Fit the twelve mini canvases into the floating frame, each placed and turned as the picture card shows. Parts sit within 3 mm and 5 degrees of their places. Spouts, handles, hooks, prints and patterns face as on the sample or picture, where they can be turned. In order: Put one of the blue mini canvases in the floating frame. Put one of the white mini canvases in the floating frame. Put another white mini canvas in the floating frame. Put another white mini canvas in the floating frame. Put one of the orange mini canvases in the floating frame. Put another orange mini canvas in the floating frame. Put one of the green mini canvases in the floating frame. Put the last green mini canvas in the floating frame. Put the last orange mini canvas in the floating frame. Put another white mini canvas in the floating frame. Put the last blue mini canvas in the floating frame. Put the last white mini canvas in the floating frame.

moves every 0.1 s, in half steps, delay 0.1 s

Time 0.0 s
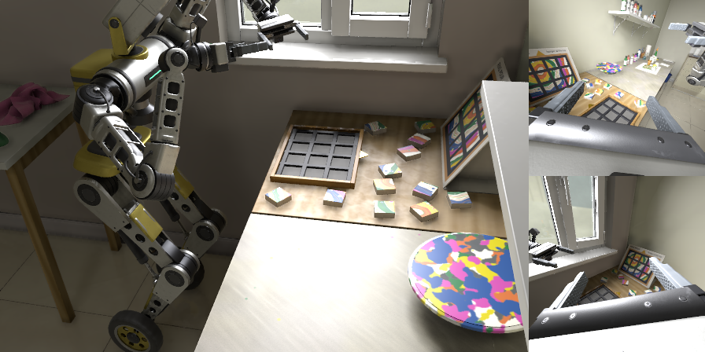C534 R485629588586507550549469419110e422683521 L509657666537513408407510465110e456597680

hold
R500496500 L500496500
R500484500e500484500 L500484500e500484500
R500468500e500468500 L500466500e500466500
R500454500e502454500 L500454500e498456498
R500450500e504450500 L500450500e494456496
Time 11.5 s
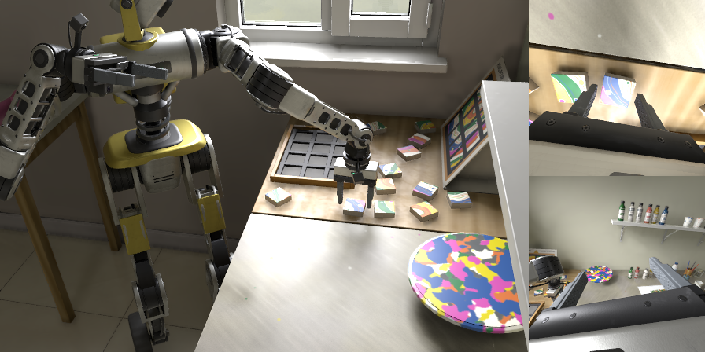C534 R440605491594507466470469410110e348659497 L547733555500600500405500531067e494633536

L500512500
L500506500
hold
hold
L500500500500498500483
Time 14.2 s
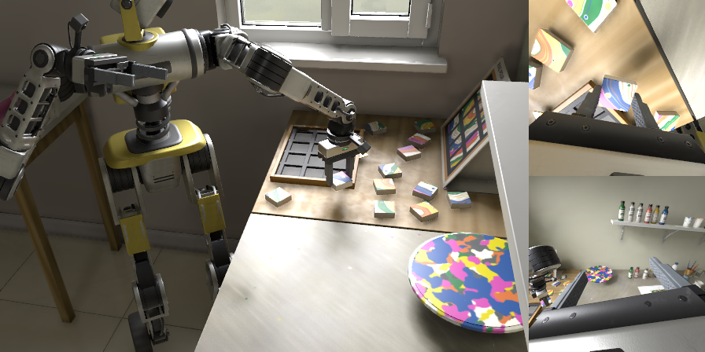C534 R440605491594507466470469410110e348659496 L537724573500600500414500448053e494623537

L485500528500462500500
L485500528500462500500
L485500526500462500500
L485500526500462500500
L485500526500462500500
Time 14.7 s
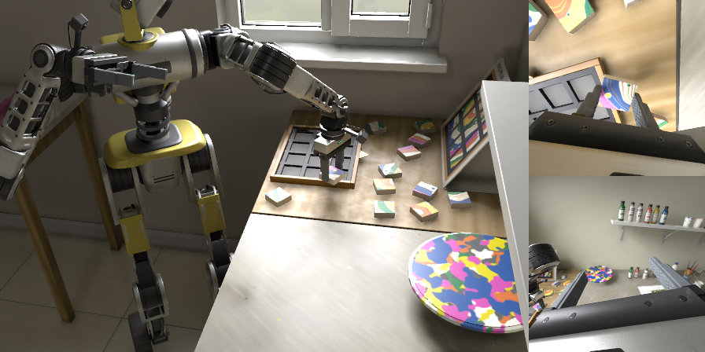C534 R440605491594507466470469410110e348659497 L533724580500600500438500421053e497622538

L485500526500462500500e517492510
L483500526500462500500e519490512
L485500526500462500500
L485500528502462500500
L485500528500462500500
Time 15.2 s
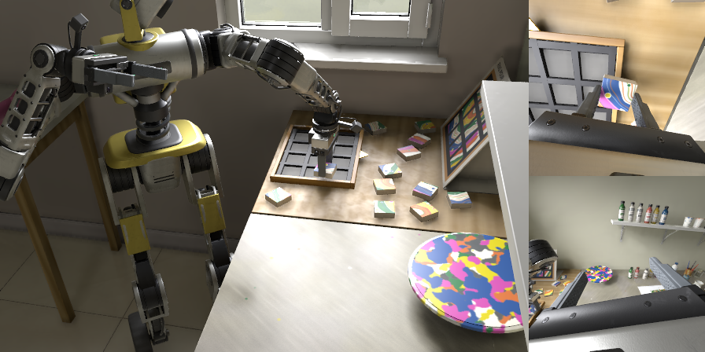C534 R440605491594507466470469410110e348659496 L529724588500600500471500404053e501621541

L485500526500462500500
L485500526500462500500
L485500526500462500500
L483500526500462500500
L485500526500462500500e526496521
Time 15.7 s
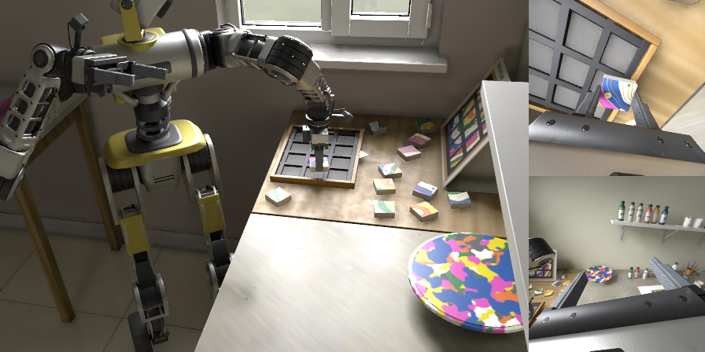C534 R440605491594507466470469410110e348659496 L525724595500600500506500400053e506620544

L485500528500462500500
L485500526500462500500
L483500526500462502500
L485498526500462500500
L485498528500462500500
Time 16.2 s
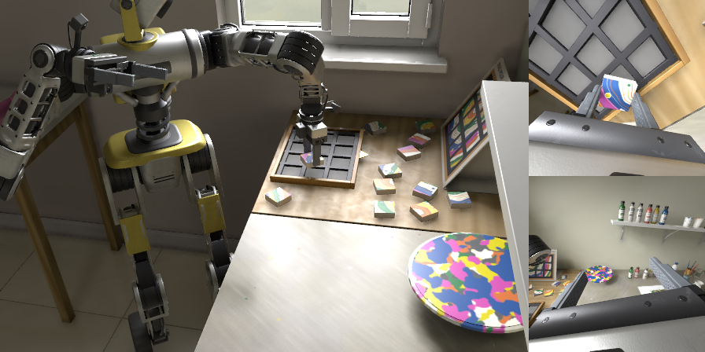C534 R440605491594507466470469410110e348659496 L520724602500600500542500409053e513620550

L485500528500462500500e529496527
L485500526500462500500
L485500526502462500500
L487500527502462500500
L489500529500462500500
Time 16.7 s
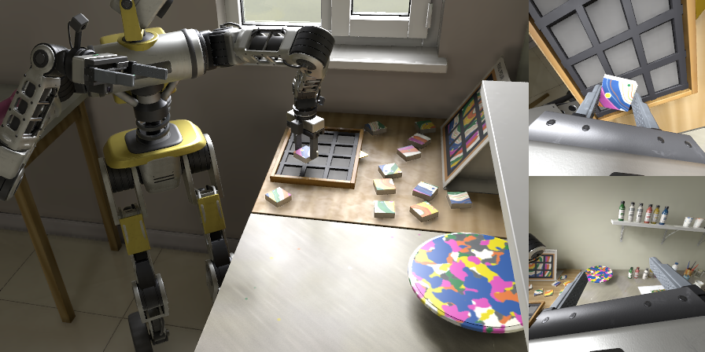C534 R440605491594507466470469410110e348659497 L516723610500600501571500430053e520619557

L491500529500462500500
L489500529500462500500
L487500529500462500500e528498539
L483502526500462500500
L481508524500466500500
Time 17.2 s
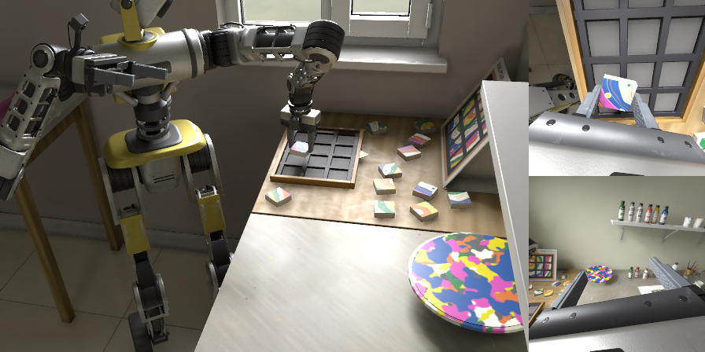C534 R440604491594507466470469410110e348659497 L513724617500600500592500460053e528620566

L484512520500470500500
L486514515500478500500
L491514509500486500500
L498508504500492500500
hold
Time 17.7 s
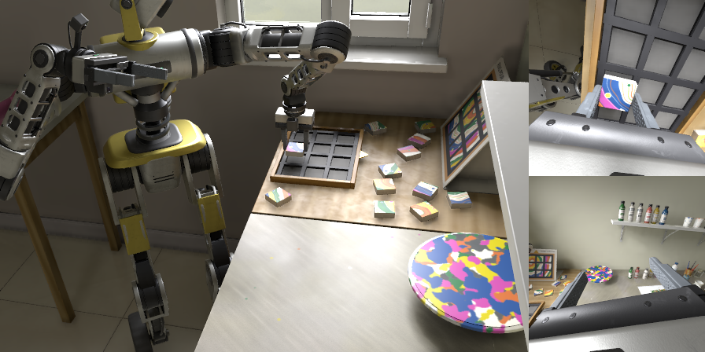C534 R440605491594507466470469410110e348659497 L510727621500600500597500477053e532623572

L500500500
hold
L500502500
L498514502
L498526502
L500526502
L500520500
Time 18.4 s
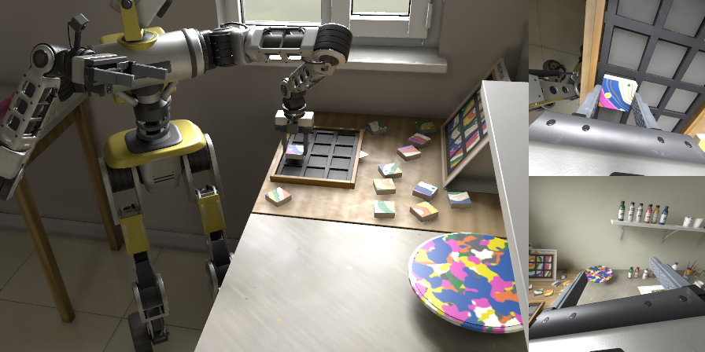C534 R440605491594507466470469410110e348659497 L510731621500600500597500478053e533627574

L500514500
L500510500
L500506502
L500502502500500500510
L500502502500502500507
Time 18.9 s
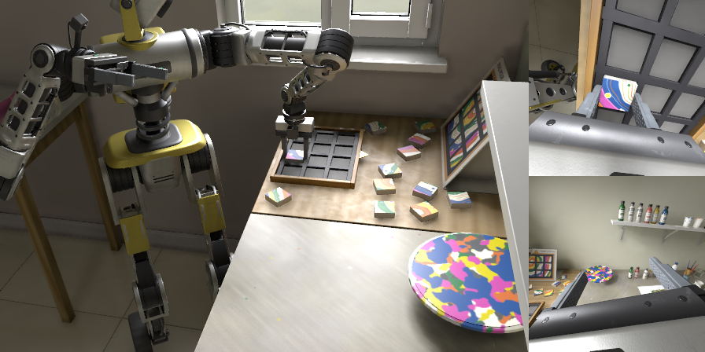C534 R440605491594507466470469410110e348659497 L510734621500600500597500478053e533629575

hold
L500500498500500500500
hold
hold
hold
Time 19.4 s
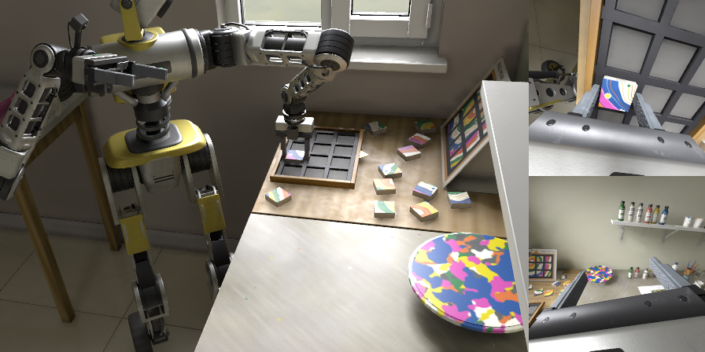C534 R440605491594507466470469410110e348659497 L510734621500600500597500477060e533629574

L500484500
L502468500
L512462501502502500500e489462491
L526464505504504498516
L549472510506508499500
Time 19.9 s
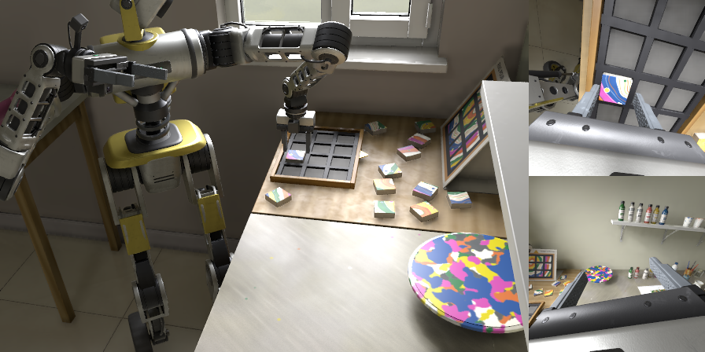C534 R440605491594507466470469410110e348659497 L512726622500600501597500476076e531622572

L571480514506512499500
L589490516508514497500
L597496519511514495500
L600498519511516495500
L602498519511516495500
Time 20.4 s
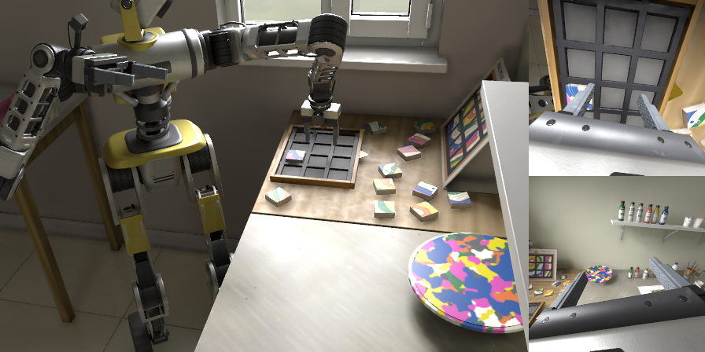C534 R440605491594507466470469410110e348659497 L536723626504600509593500463076e529618570

L602498519511516495500
L600498519511516495500
L600500519511516495500
L600500519511516493500
L601498517511516493500
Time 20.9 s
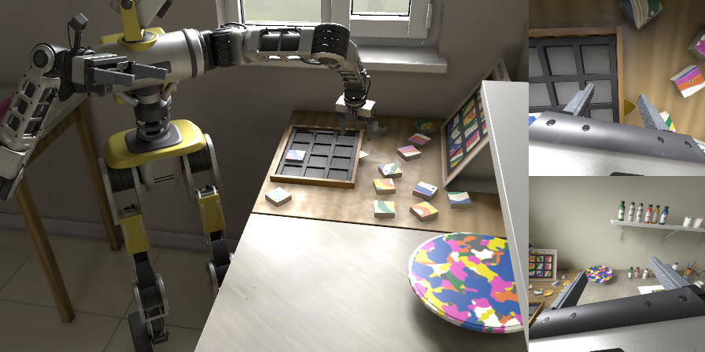C534 R440605491594507466470469410110e348659497 L563723631510598518586501450076e531625571

L601498517509516493500
L602500519509516493500
L602500519509516491500
L601502517509516491500
L601504517509516491500
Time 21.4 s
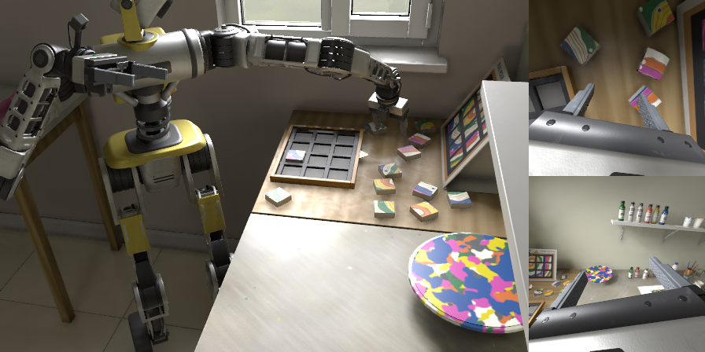C534 R440605491594507466470469410110e348659497 L591723636519595524578501437076e535636578

L595512517507514493500
L583520515507512493500
L559524511505510494500
L538524506502508496500
L520516502
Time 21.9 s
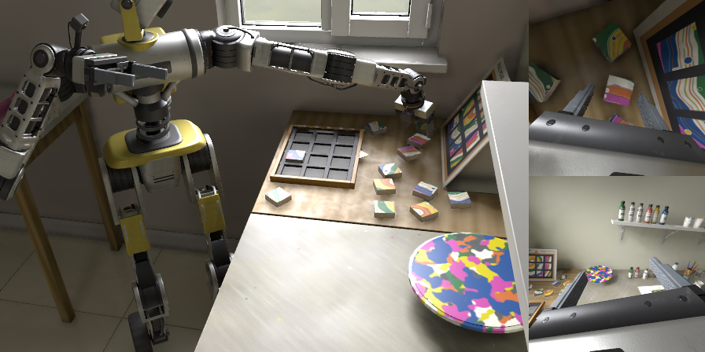C534 R440605491594507466470469410110e348659497 L610728640526593528571501430076e538649592

hold
hold
hold
L498514500500502498500
L496524500
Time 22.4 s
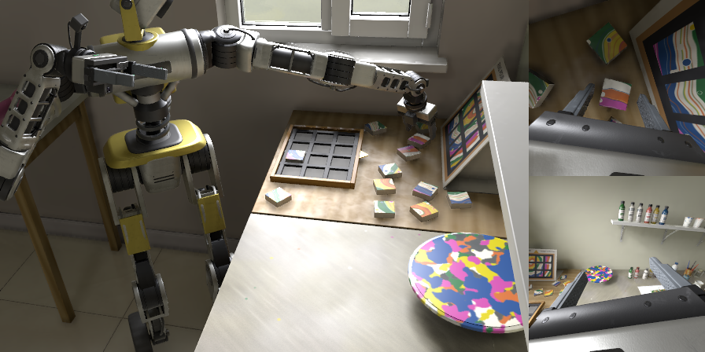C534 R440605491594507466470469410110e348659497 L611730640527592527570500429076e537650593

L498524500500502500500
L500518500
L500512500
hold
L500502500
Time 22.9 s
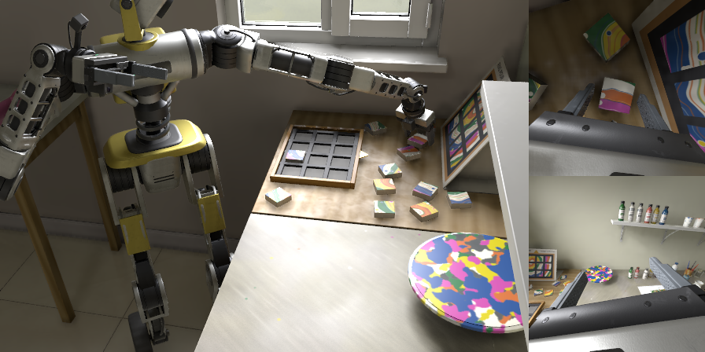C534 R440605491594507466470469410110e348659497 L610734640527592527570500428076e537653595

L500502500500500500474
hold
hold
hold
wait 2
L500482500
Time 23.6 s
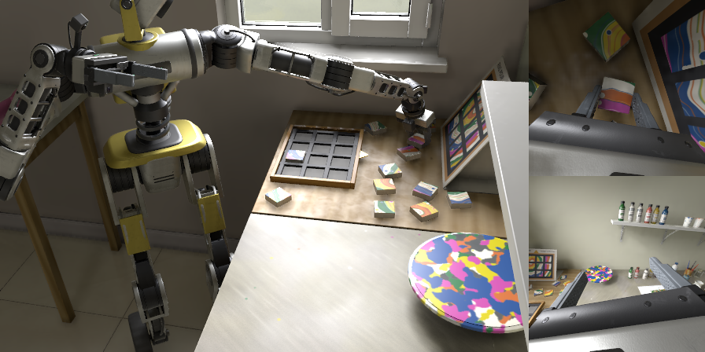C534 R440605491594507466470469410110e348659497 L610734640527592527570500428053e537653595

L498464500
L496456498500496500500
L492458497500490500500
L485468494500482500500
L477478489500472500500
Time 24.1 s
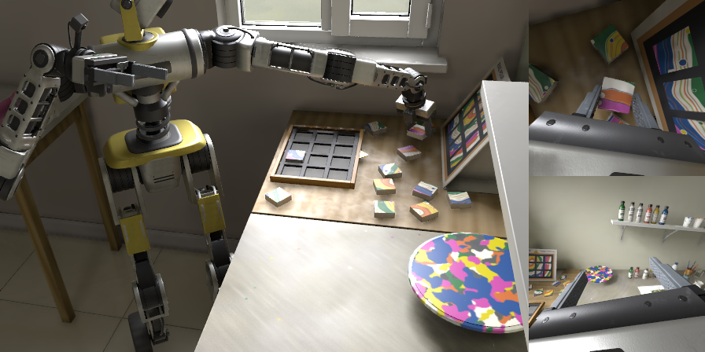C534 R440605491594507466470469410110e348659496 L608724639526592529575500434053e537646589

L471488489500466500500
L469494487500462500500
L467498486500462500500
L467500486500462500500
L467500486500460500500
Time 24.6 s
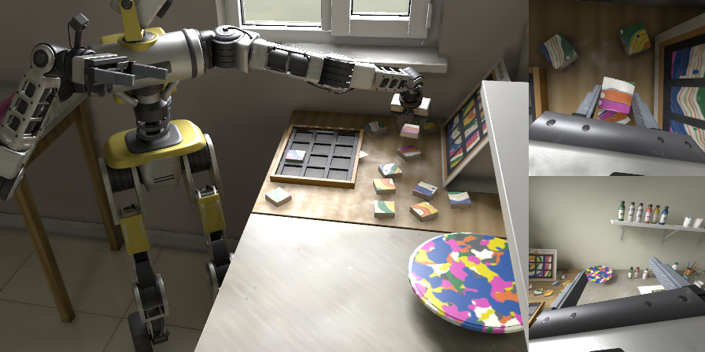C534 R440605491594507466470469410110e348659496 L600722635515592535593499463053e535647580

L467502486500460502500
L467500486500462502500
L465500486500462500500
L465500486500460500500
L467500486500460500500
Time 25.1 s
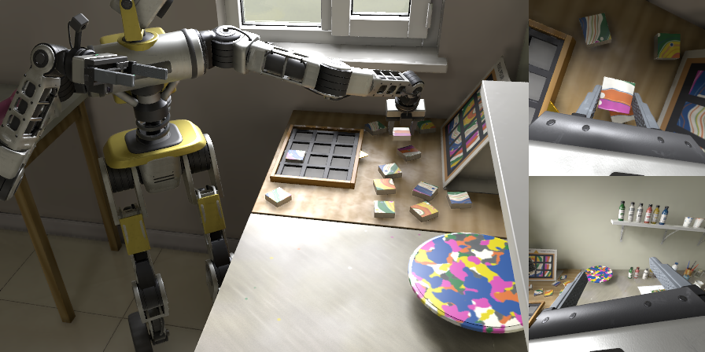C534 R440605491594507466470469410110e348659496 L591723632501592538600500499053e532648575

L469500487500462500500
L467500486500462500500
L468500484500462502500
L468500484500460502500
L467500486500460500500
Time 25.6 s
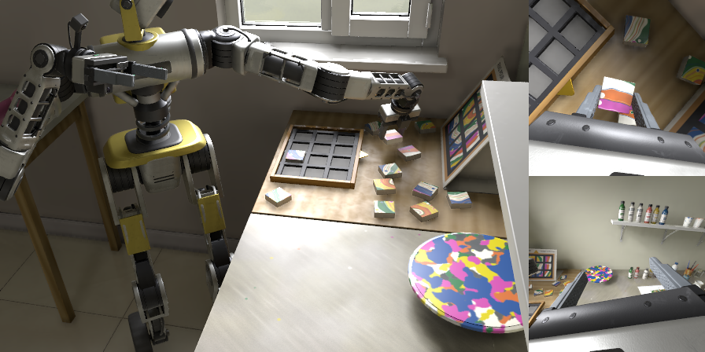C534 R440605491594507466470469410110e348659497 L582723628486592536594500535053e531649572

L467500486500462500500
L468500484500462500500
L468500484500460500500
L468500484500460500500
L468500484500462500500
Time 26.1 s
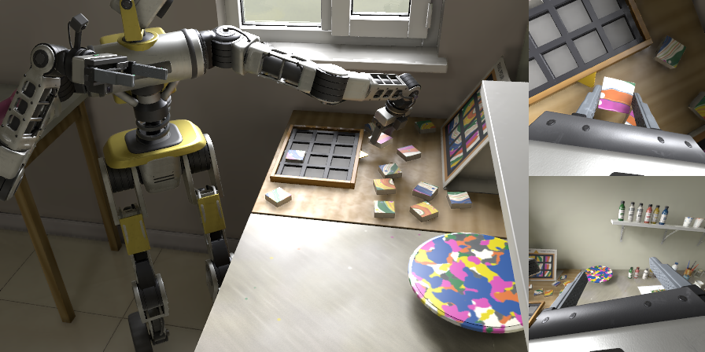C534 R440605491594507466470469410110e348659497 L573723624475592529574500567053e530649570

L468500484500462502500
L468500484500462502500
L467500486500462500500
L468500484498462500500
L468500484498460500500
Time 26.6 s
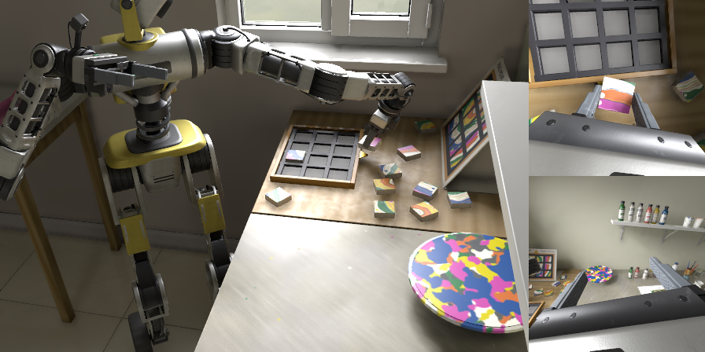C534 R440605491594507466470469410110e348659497 L564723619466592517546500589053e529647568

L468500484500460500500
L470500485500462500500
L470500485500462500500
L468500484500462500500
L468500484500462502500
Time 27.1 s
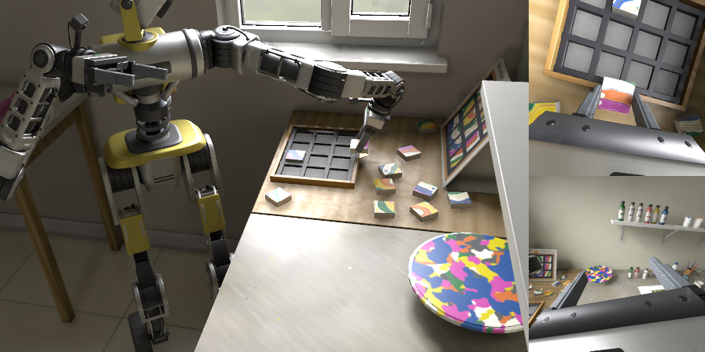C534 R440605491594507466470469410110e348659497 L556723615462593504510500599053e528645566

L468500484500462502500
L470500485500460500500
L470500485500460500500
L468500484500462500500
L468500484500462500500
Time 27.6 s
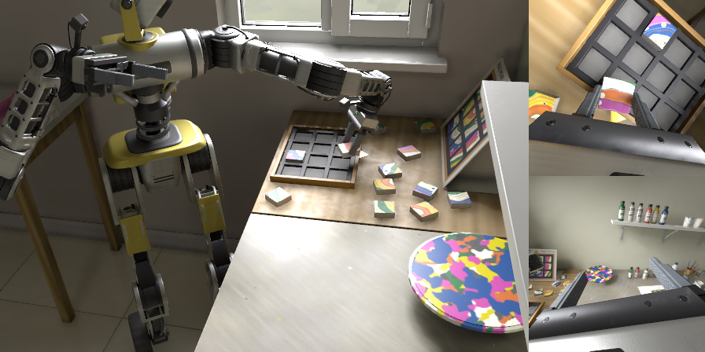C534 R440605491594507466470469410110e348659496 L547723611463592490474500596053e528642564

L469498487500462500500
L470500485500462500500
L470500485500462502500
L470500485500462502500
L470500485500460500500
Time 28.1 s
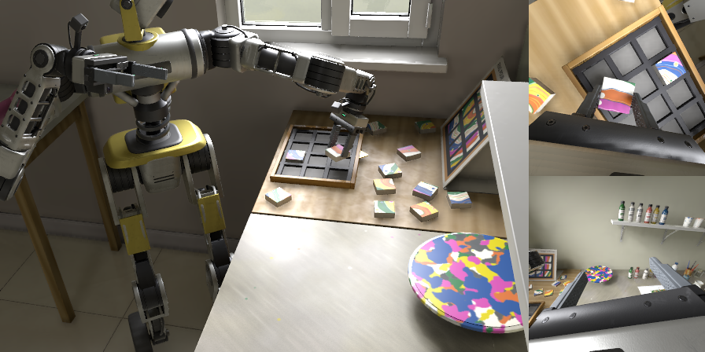C534 R440605491594507466470469410110e348659496 L539723607469592477441500581053e527639562

L467500486500460500500
L467500486500462500500
L470500485500462500500
L470500485500462500500
L470500485500462500500
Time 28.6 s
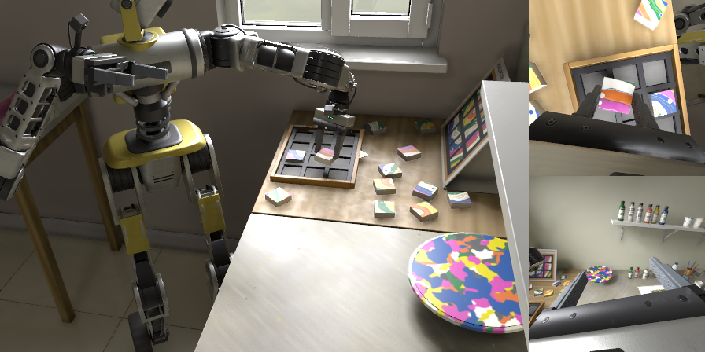C534 R440605491594507466470469410110e348659496 L530723603479592468416500554053e526634561

L469502487500462500500
L471506487500464500500
L475512489500470500500
L483514492500478500500
L489514495500486502500
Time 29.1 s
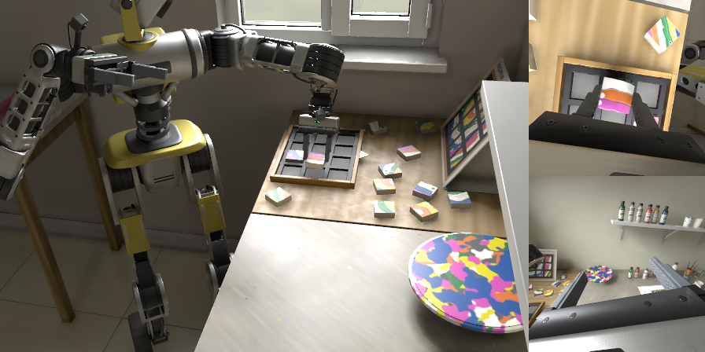C534 R440605491594507466470469410110e348659497 L523725600490592463403500526053e526632561

L494508497500492502500
L498502500500498500500
L500500500
hold
L502502500
L502514500
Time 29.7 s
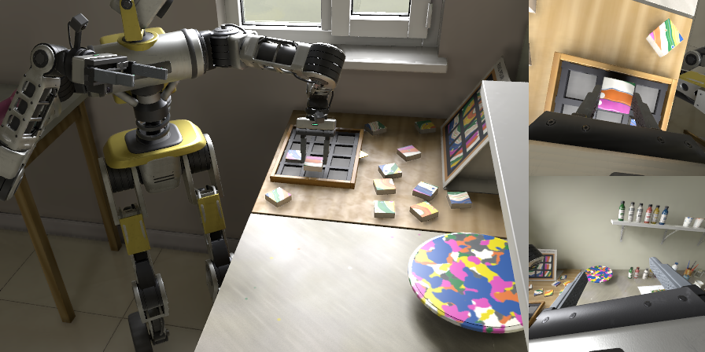C534 R440605491594507466470469410110e348659497 L522726599491592463403500523053e526632562

L502528500
L502528500
L500520500
L500514500
L500510502
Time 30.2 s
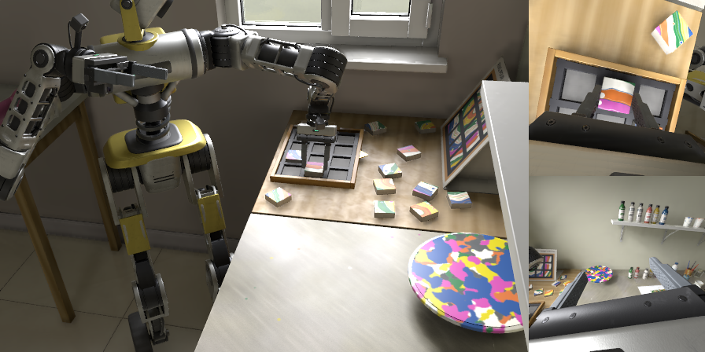C534 R440605491594507466470469410110e348659497 L523732599491592462403500523053e528636564

hold
L500502500500500500510
L500502500500500500507
hold
hold
hold
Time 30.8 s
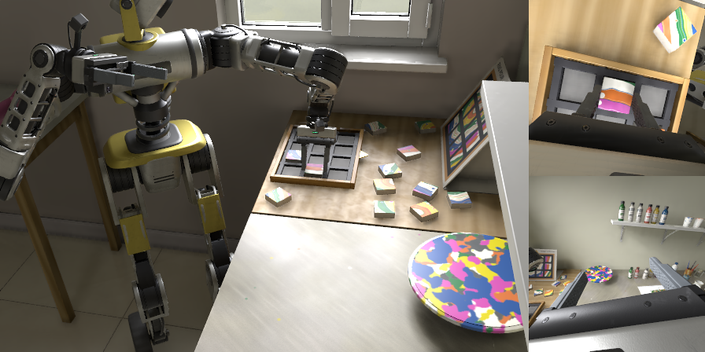C534 R440605491594507466470469410110e348659497 L523733599491592463403500523061e528636564

hold
hold
hold
L500484500
L498468498
L495462493500502498500
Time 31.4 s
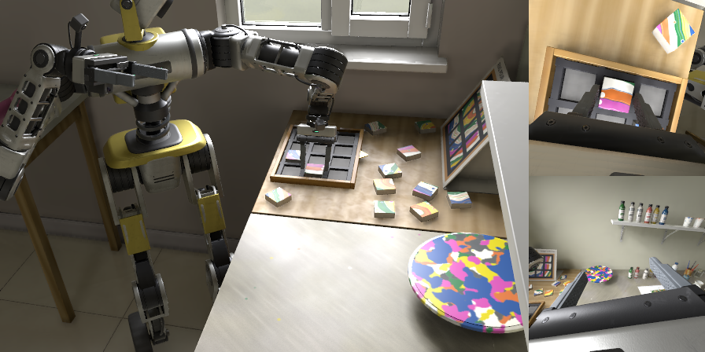C534 R440605491594507466470469410110e348659496 L523730599491592463403500523060e527634563

L487464487502508498516
L475472475504516500500
L464480464504524500500
L457490457504530498500
L451496452504534496500
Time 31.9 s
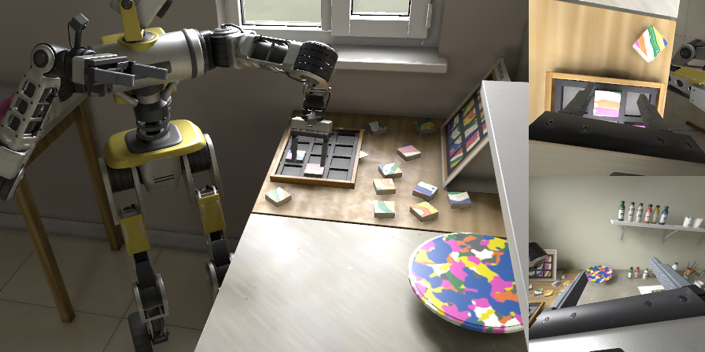C534 R440605491594507466470469410110e348659496 L515723592486594468408500539076e518628552

L449498448504534496500
L449500448504534498500
L453502449504534498500e417486447
L457506449504534496500e415490454
L457514453504532496500
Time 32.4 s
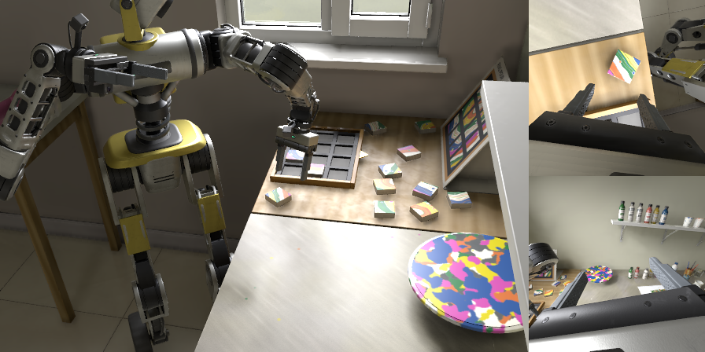C534 R440605491594507466470469410110e348659496 L502723578480595477426500567076e497623538

L460520459504528496500
L467524470502520498500
L476524481500512498500
L489516493500506500500
L496506500
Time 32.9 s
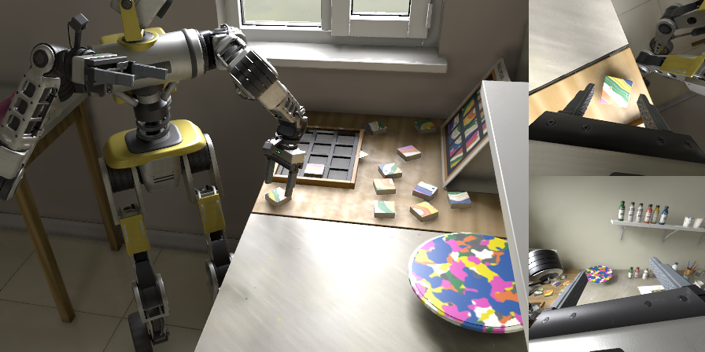C534 R440605491594507466470469410110e348659496 L495729571479596483438500578076e485625534

hold
hold
L502512500
L502524500500498500500
L502524498
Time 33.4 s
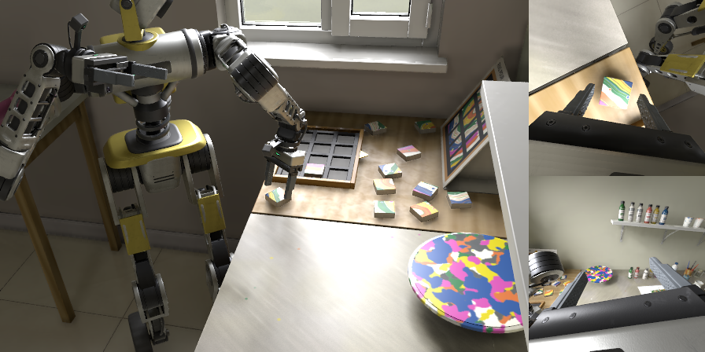C534 R440605491594507466470469410110e348659497 L495732571478596483437500578076e486628534

L500516500
L500510500
L500506500e494510497
L500504500
hold
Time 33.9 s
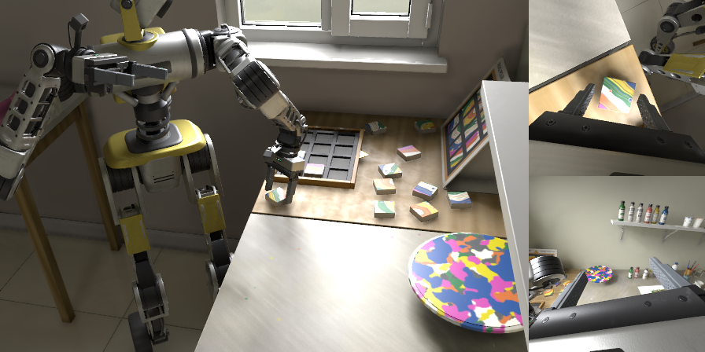C534 R440604491594507466470469410110e348659497 L495734571478596483437500578076e486631533

L500500500
L500500500500500500474
hold
hold
hold
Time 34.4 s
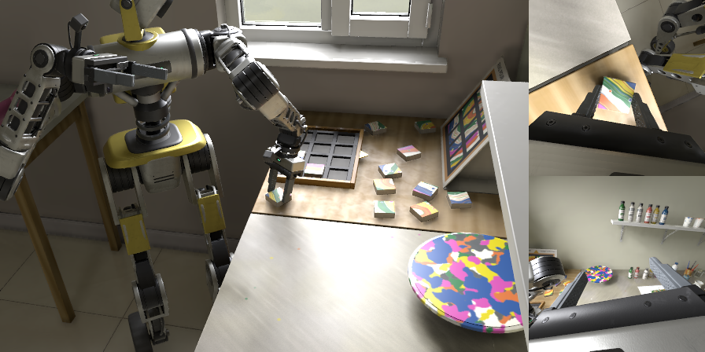C534 R440605491594507466470469410110e348659497 L495734571478596483437500578053e486631533

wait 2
L500482500
L502464502
L506456505500496500500
L511458509500492500500
L528468519500484500500
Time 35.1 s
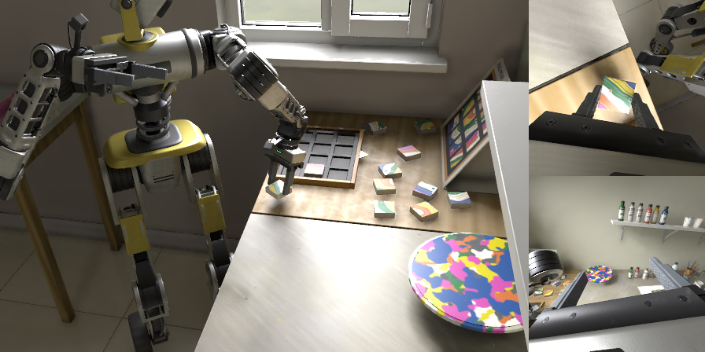C534 R440605491594507466470469410110e348659497 L496726572479596482435500576053e486623534

L543478531500476500500
L545488545500470500500
L540496557500468500500
L531500566500466500500
L525500567500466500500
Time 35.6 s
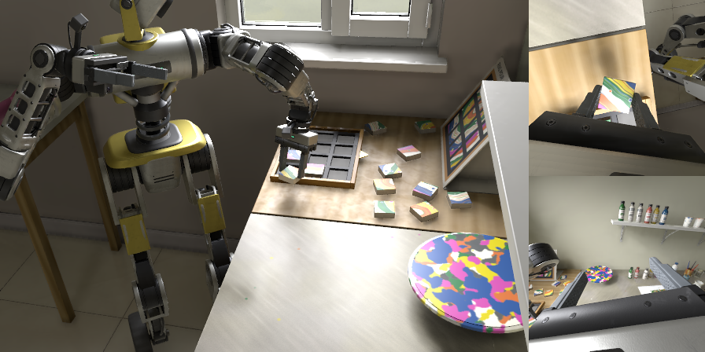C534 R440605491594507466470469410110e348659497 L506723585485596477417500555053e505625542

L519500568500466500500
L513502568500468498500
L498508558500470498500
L483512544500472500500e542534539
L481514530502480500500
